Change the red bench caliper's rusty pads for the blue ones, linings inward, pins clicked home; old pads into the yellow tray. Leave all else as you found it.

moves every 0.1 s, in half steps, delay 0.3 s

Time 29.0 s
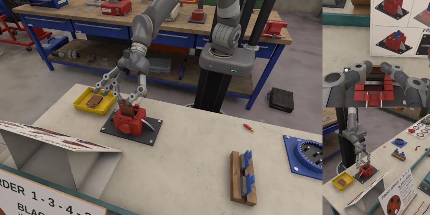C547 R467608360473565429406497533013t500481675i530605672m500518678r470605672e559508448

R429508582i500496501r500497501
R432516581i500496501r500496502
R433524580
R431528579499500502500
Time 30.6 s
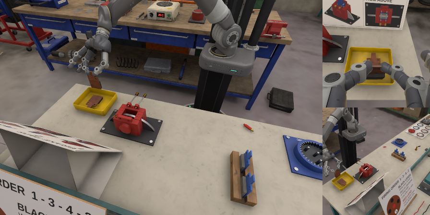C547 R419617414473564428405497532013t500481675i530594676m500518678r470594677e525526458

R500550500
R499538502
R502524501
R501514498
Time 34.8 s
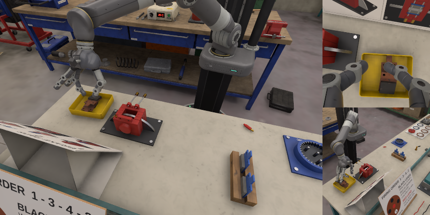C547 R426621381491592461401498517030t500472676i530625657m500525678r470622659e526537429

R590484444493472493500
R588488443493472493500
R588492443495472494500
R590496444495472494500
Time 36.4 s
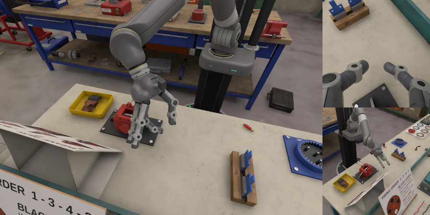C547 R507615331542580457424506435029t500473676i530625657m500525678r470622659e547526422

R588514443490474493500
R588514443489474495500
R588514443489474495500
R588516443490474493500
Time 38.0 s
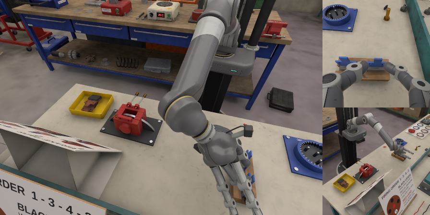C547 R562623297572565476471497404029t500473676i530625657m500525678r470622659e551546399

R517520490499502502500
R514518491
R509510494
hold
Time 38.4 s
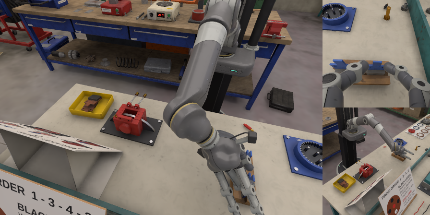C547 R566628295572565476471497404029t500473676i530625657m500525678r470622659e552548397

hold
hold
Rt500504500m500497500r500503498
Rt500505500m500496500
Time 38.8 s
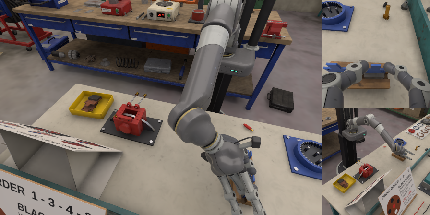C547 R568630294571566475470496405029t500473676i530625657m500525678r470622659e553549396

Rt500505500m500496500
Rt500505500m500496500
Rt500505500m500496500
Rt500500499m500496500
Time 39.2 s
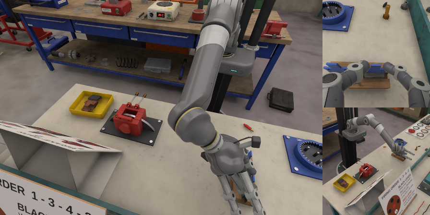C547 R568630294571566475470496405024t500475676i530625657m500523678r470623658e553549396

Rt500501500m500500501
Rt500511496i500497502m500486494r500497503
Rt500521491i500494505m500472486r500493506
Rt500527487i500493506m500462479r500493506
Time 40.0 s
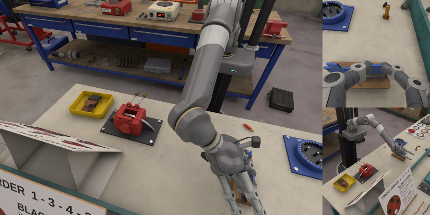C547 R568630294571566475470496405013t500481675i530620661m500518677r470619662e553549396

R487418511500506500500i500492505r500492505
R463428528501516498500i500492505r500492505
R438442544503528500500i500492505r500492505
R426452555501534498500i500493504
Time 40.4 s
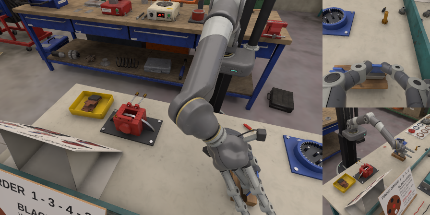C547 R567621294571566475469496405013t500481675i530610668m500518677r470610669e555545398

R422458557501536498500
R421466559503536500500
R420472560503536500500
R420480560501536498500
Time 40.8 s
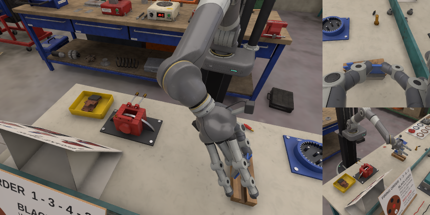C547 R555607302565566462452497412013t500481675i530600674m500518677r470600674e555530410

R418486559501538498500i500498500
R418492559503538500500
R417496561503538500500i500498501
R418498559501538498500
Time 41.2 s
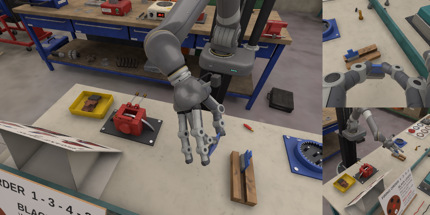C547 R537601314552566446429499430013t500481675i530598675m500518677r470599675e557519425

R418498559501540498500
R420498560503540500500
R420498560503538500500
R418500559501538498500
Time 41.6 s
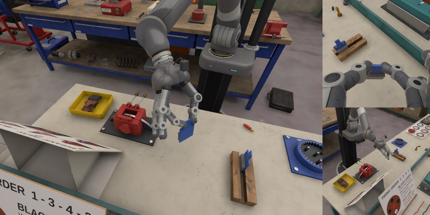C547 R518600327535566433411501454013t500481675i530596676m500518677r470599675e559513435

R416500558500540500500
R418498559500540500500
R421496559501538498500
R419498558501538498500
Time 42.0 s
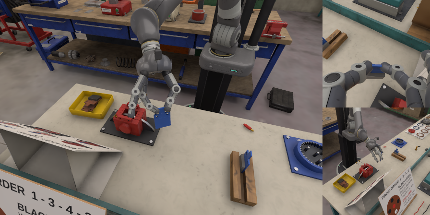C547 R499600340515566426402502483013t500481675i530596676m500518677r470599675e561509442

R420500556500540500500
R429506550500536500500e503500500
R441514541500528497500
R464530523499516494500
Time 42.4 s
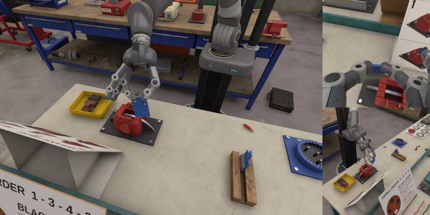C547 R480600353493566425401504513013t500481675i530596676m500518677r470599675e562508446

R482538512498508496500
R495526504
R499506502500500500500
hold
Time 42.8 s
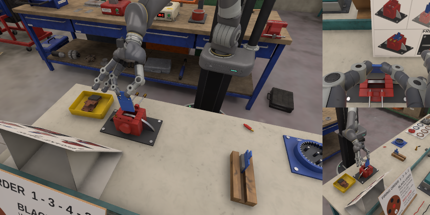C547 R467604361479566428406507533013t500481675i530596676m500518677r470599675e560509445

hold
R504512498
R505522496502500501500
R496518495
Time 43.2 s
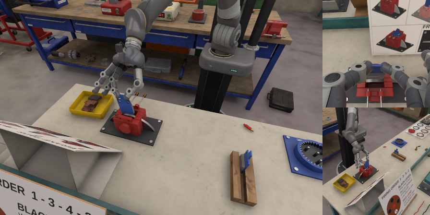C547 R466607362479566428406508534013t500481675i530596676m500518677r470599675e558510444

R489506492499500502500
R495506494499500504500
R508514496501500508500
R518522496504500515500
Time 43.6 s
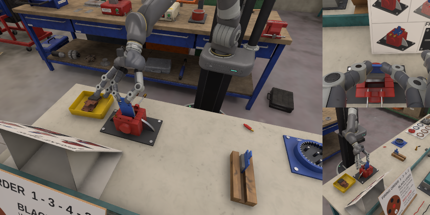C547 R466611361479567428406507534013t500481675i530596676m500518677r470599675e557511442

R519528494506500519500
R514536498
R504540501502500504500
R499536502
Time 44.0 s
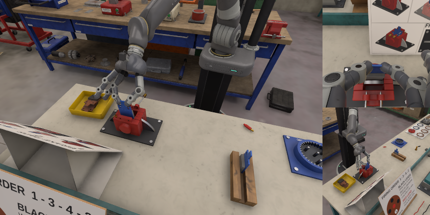C547 R467614360475566429406500534013t500481675i530596676m500518677r470599675e557511442

R500524500
R502510501
hold
hold
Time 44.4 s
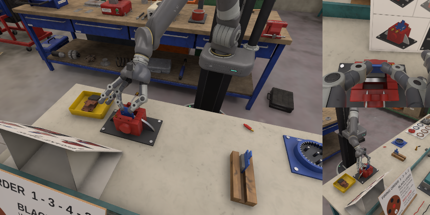C547 R468622359471566430406494533013t500481675i530596676m500518677r470599675e556512439

hold
R500500500t500513495m500480492
Rt500499500m500499500
Rt500498500m500501500
Rt500497500m500502500
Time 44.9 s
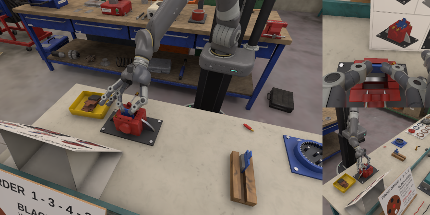C547 R468624359471566430406494534013t500481675i530596676m500518677r470599675e555513439

Rt500497500m500503500
Rt500497500
hold
Rt500497500i500514492m500502500r500512492
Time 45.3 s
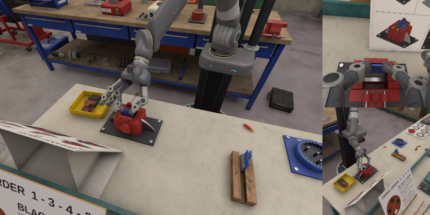C547 R468624359471566430406494534019t500478675i530596676m500521678r470599675e555513439

Rt500497500i500520488r500519488
Ri500520487m500502500r500519487
R501486498i500515489r500513490
R504462498500500497500i500510492
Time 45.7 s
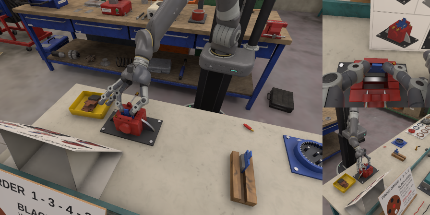C547 R468624359471566430406494534024t500475675i530603673m500523678r470605671e555513439

R520450492501496491500i500507495r500505496
R546456481504492478500i500504497
R569470469507490466500r500505496
R586480463512490459500r500504496
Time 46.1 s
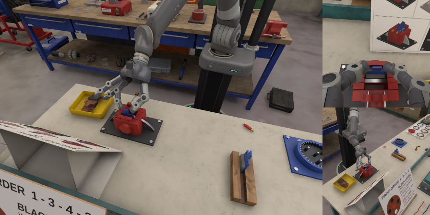C547 R469618359473566430406496533028t500474675i530622659m500525678r470618663e557511440

R592482461520490458500
R591482459530490458500
R590484457541494460500
R593486453549500466500
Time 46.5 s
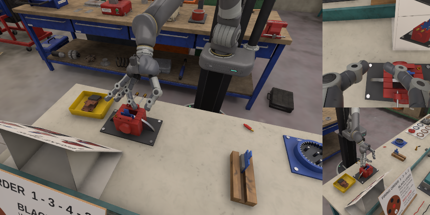C547 R486612353495575434406518528028t500474675i530625657m500525678r470623658e562509441

R597482451553506474500
R597482451557514482500
R597482451555522493500
R597484451545532506500
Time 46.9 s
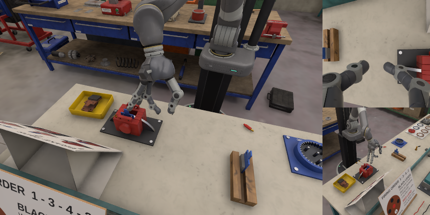C547 R506608344518590460413533536028t500474675i530625657m500525678r470624657e565512432

R596486453536540519500
R589490458527540532500e589512466
R581496462519536538500
R580504464516536543500
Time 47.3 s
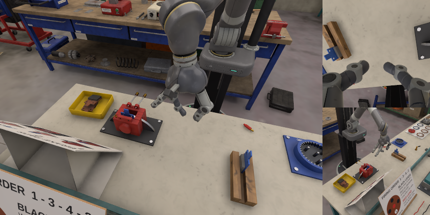C547 R527604335514599492424516563028t500474675i530624657m500525678r470624657e574517419

R580512464512538545500
R584520462507538549500
R586526463504538550500
R586534463500542547500
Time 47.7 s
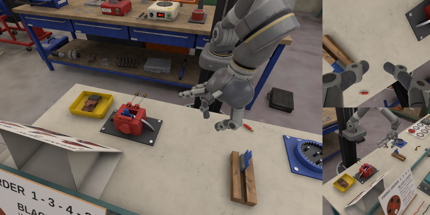C547 R544604327484599505447487584028t500474675i530624657m500525678r470624657e594520413

R585540460494544545500
R587546462485544541500
R587550464480544538500
R586552466477546535500
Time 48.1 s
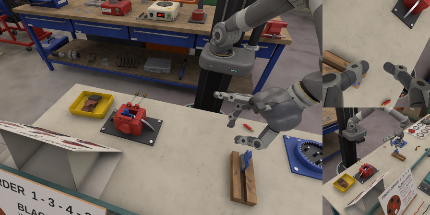C547 R562610320454587516483473595028t500474675i530624657m500525678r470624657e615533404

R579550466477542532500
R547532480485526521500
R514512495
hold
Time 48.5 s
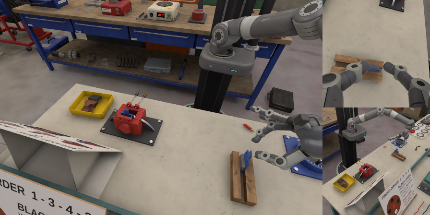C547 R580620312437575523523490597028t500474675i530624657m500525678r470624657e631555395

hold
R492512501
R481520506
R477522508501498498500
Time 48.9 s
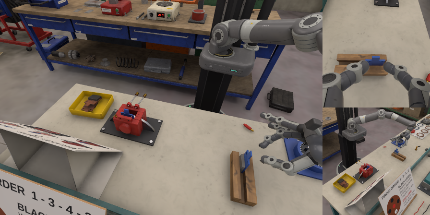C547 R584622310435572524531497595028t500474675i530624657m500525678r470624657e633564392

R480522508
R480522508
R480520508
R489512505
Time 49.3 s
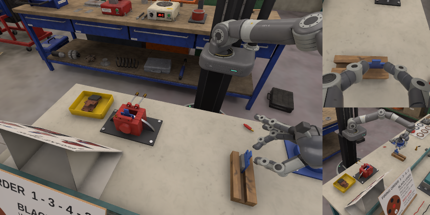C547 R580626311435572524530496595028t500474675i530624657m500525678r470624657e633564392

hold
R500500500
hold
hold
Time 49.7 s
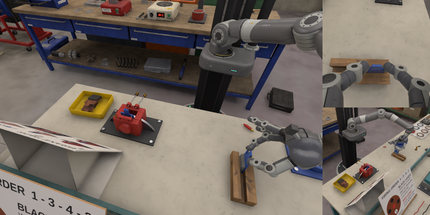C547 R577630313435572524530496595028t500474675i530624657m500525678r470624657e634563393

hold
Rt500504500m500495500
hold
Rm500495500
Rt500504501m500495500
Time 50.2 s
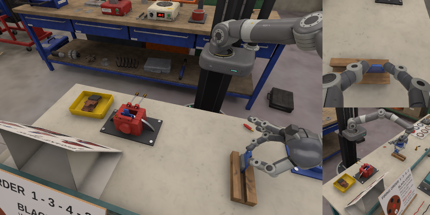C547 R577630312435572524530496595028t500474675i530624657m500525678r470624657e634563393

Rm500495500
Rt500504501m500500499
Rt500504498m500492497r500500501
Rt500514494i500497503m500477490r500495505
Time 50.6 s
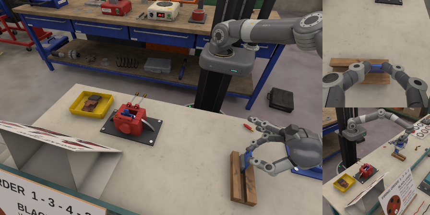C547 R577630313435572524530496595018t500478676i530624657m500519678r470624657e634563393

Rt500523489i500493506m500463481r500493506
Rt500525488i500491508m500460478r500491508
R500486500t500525487i500492506r500492506
R500462500t500525488i500491506r500492506
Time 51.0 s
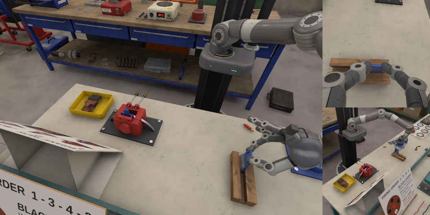C547 R577630313435572524530496595014t500480675i530623659m500518678r470622659e634563393

R496438502500498500500i500494504r500492506
R492420504500496500500r500492505
R471422509500490500500
R440442518500480500500i500503498r500498501
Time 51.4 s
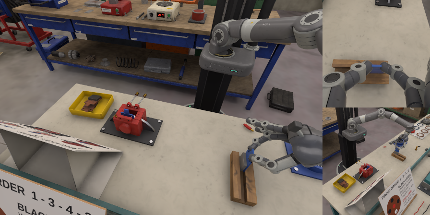C547 R577625312435572524530496595013t500481675i530608670m500517677r470612667e634562393

R417460526499472502500r500496502
R409464531497468500500r500495503
R409464533497464500500
R408462535497462500500
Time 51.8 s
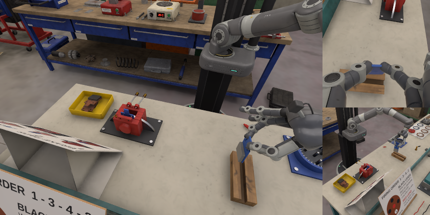C547 R568611315433572516518496598013t500481675i530604673m500517677r470606671e633551399

R408460535497460500500
R410456536497456500500
R414452537497452500500
R418446539496450499500e437424590
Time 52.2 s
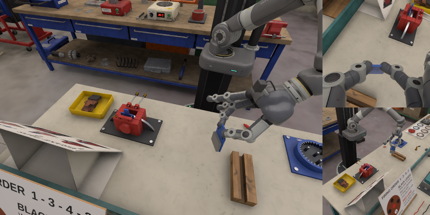C547 R547603321431573496491497600013t500481675i530604673m500517677r470601674e630532412

R419448540497448498500e433434590
R418454542497448498500e416440590
R420468543497454498500e403450583
R428484542498466499500e409466568
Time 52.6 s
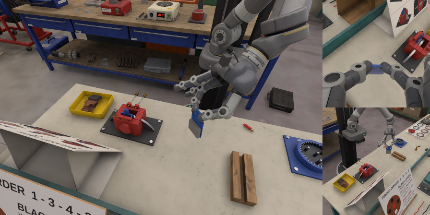C547 R528592329438573470455499589013t500481675i530604673m500517677r470600674e617514430

R439492537498472499500e428480552
R445496535498476499500e445488539
R448500534498480499500e457494526
R451506534498484499500e468498517
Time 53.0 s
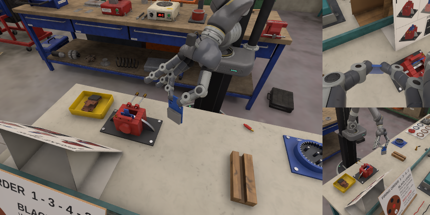C547 R512587337452573451429501571013t500481675i530604673m500517677r470600674e598503448

R453506530498484499500e474500508
R455506532498484499500e476500502
R453508535500486500500
R453512535500486500500
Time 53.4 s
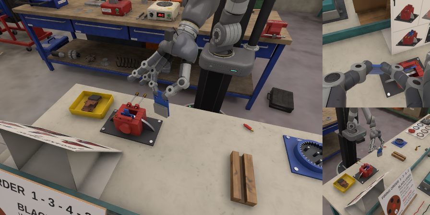C547 R501588344461573444420502560013t500481675i530604673m500517677r470600674e588502453

R450512535498484499500
R440514543498482499500
R429520550498482499500
R428524552498482499500
